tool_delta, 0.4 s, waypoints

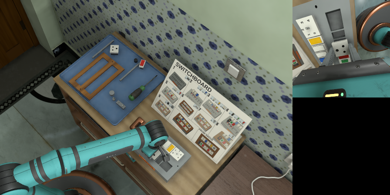R 36 1430 491, 0 100 0, -70 0 -72, 44. Camera 1500, 0 88 47, 100 0 0

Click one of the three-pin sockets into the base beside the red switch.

R499501530500500500490
